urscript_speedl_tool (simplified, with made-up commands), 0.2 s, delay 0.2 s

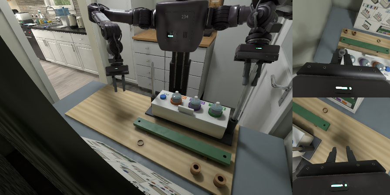R -162 402 622, 4 89 -45, -100 0 -8, 31. L 334 269 418, -21 81 -55, -93 0 36, 15. Base. Camera 549, -4 60 80, 100 6 0

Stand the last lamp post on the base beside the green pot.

right: speedl(in_tool([0.000, 0.000, 0.000, 0.00, 0.00, 0.00]), a=5)
right: rq_move(183)
left: speedl(in_tool([-0.032, -0.001, 0.042, 0.00, 0.00, 0.00]), a=5)
left: rq_move(255)
set_base([0.000, 0.000, 0.00])
